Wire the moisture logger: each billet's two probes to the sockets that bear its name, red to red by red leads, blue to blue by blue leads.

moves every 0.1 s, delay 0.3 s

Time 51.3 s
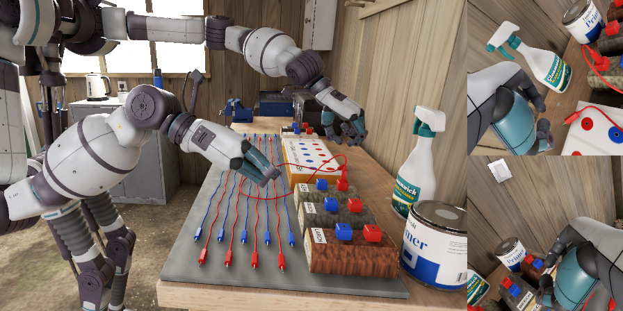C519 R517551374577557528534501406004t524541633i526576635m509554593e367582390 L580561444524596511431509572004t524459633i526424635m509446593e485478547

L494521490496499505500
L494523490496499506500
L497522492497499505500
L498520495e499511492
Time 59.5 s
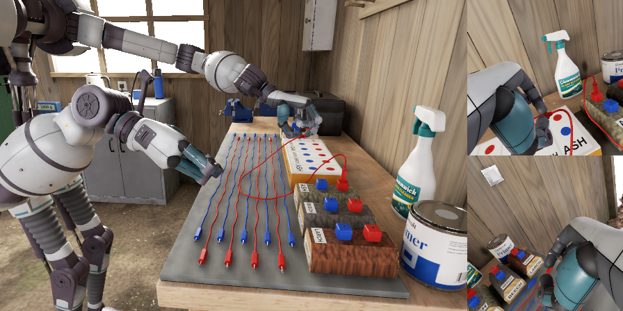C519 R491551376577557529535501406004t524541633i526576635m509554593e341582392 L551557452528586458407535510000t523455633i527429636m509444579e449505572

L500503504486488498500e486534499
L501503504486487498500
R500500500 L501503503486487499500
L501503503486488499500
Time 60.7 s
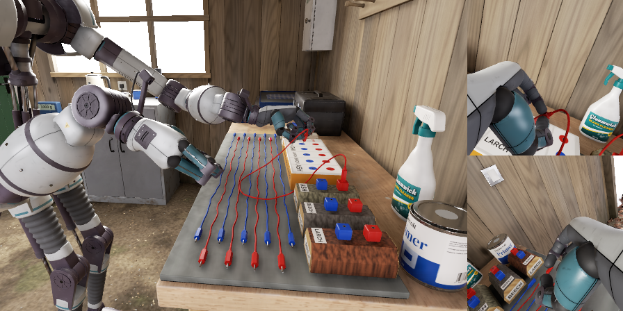C519 R491551376577557529535501406004t524541633i526576635m509554593e341582392 L554559456561551439422524442000t523455633i527429636m509444579e430544564

L500506500487487499500e489517476
L500507500487488499500e490514476
L500507499488489499500e491513476
L500507499490490499500e492511478
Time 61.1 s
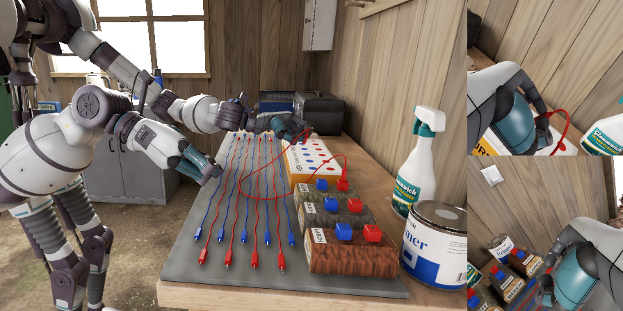C519 R491551376577557529535501406004t524541633i526576635m509554593e341582392 L554560457571540442433513427000t523455633i527429636m509444579e425553555

L500505499493493499500
L501501500496495500500
L500501500498497500500
hold
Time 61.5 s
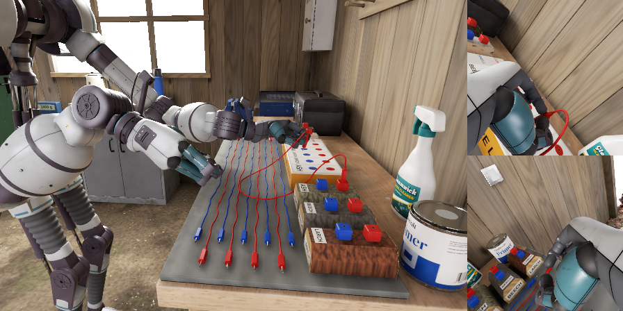C519 R491551376577557529535501406004t524541633i526576635m509554593e341582392 L555562457579530446443502418000t523455633i527429636m509444579e421557547

L500501500500500500500
hold
L501500499t504477487i505523485
L503500496
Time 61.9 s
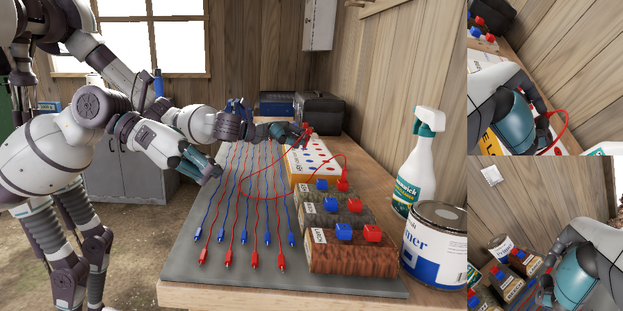C519 R491551376577557529535501406004t524541633i526576635m509554593e341582392 L555563457580529448445500416000t523455633i527429636m509444579e421558545

L507499491
L513498484499500499500
L518498479
L521499477499500498500e514486473
L521501476499500498500e514484471
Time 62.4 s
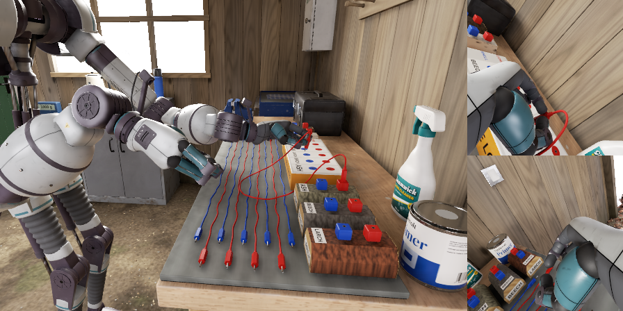C519 R491551376577557529535500406004t524541633i526576635m509554593e341582392 L557562454580529448445500416000t523454633i527429637m509444579e423556541

L521504476498500497500e511484467
L521506477497500496500e509484466
L518511482497500496500e506486468
L512514487497500496500e500493471
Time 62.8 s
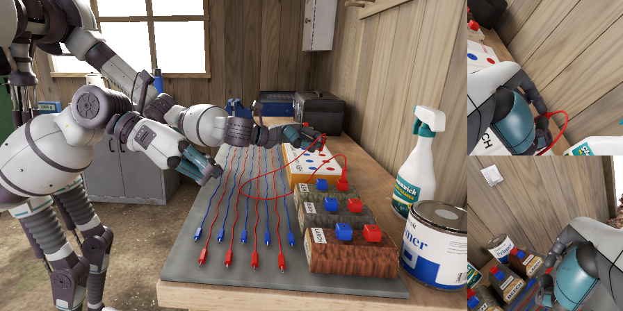C519 R491551376577557529535501406004t524541633i526576635m509554593e342582392 L566562444581525447445500416000t523454633i527429637m509444579e428550527

L507511493e494500478
L502510498e491505484
L500509501e491506488
L499507500e492505490
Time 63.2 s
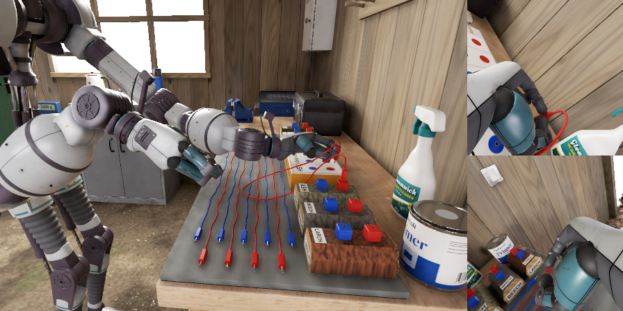C519 R491551376577557529535501406004t524541633i526576635m509554593e341582392 L574567436582518446445500417000t523454633i527429637m509444579e429546515

L500507500e494504492
L500507501e495503494
hold
hold
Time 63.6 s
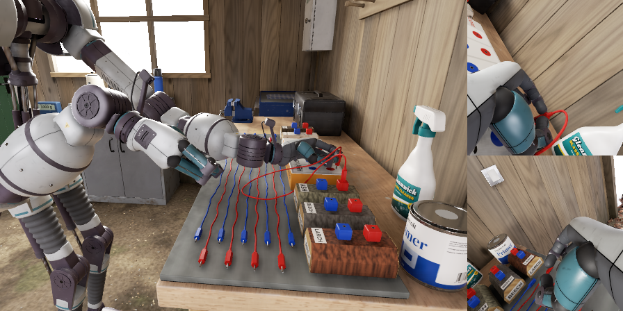C519 R491551376577557529535500406004t524541633i526576635m509554593e341582392 L574569436582518446445500417000t523454633i527429637m509444579e426548511

hold
hold
hold
L500502502
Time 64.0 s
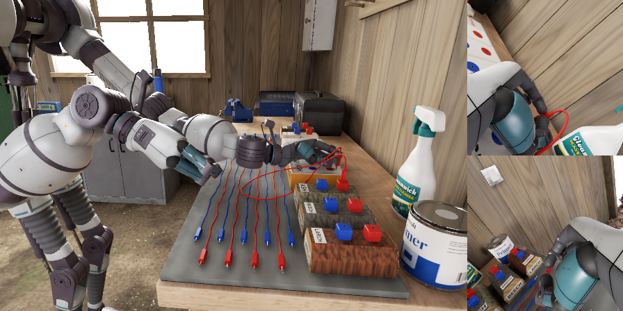C519 R490551376577557529535501406004t524541633i526576635m509554593e341582392 L573570437582518446445500417000t523454633i527429637m509444579e425548510

L500501503e502501507
L498501503e503501509
L497501502e501501508
L496501502t504477486i505524483e500501507
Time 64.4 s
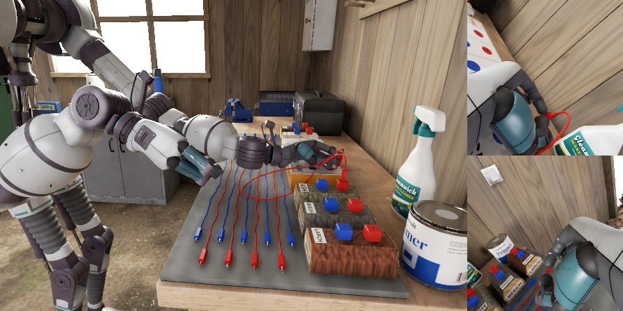C519 R491551376577557529535501406004t524541633i526576635m509554593e341582392 L573570437582518446445500417000t523454633i527429637m509444579e425549511

L495501501e500501507
L495501501e500502507
L495501500e500502506
L495501500e500502507
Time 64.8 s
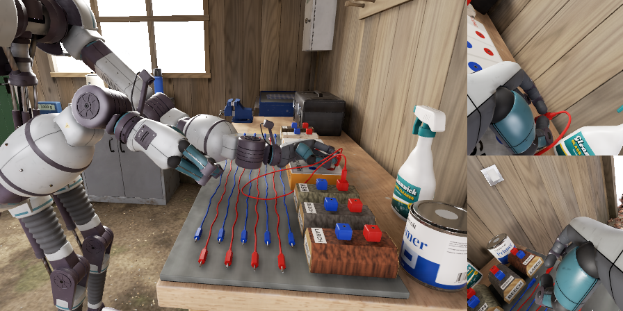C519 R491551376577557529535500406004t524541633i526576635m509554593e341582392 L572570437582518446445500416000t523454633i527429637m509444579e426549514

L496501501e501501507
L498501501
hold
hold
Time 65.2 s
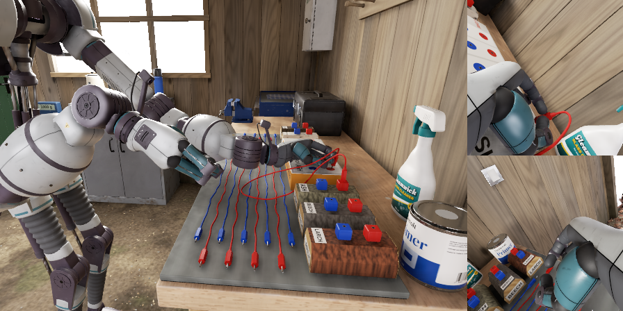C519 R491551376577557529535501406004t524541633i526576635m509554593e341582392 L570571437582518446445500416000t523454633i527429637m509444579e426550517

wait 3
L500501500
hold
hold
L499495500
L498490501e502499507
L499492500e505496507
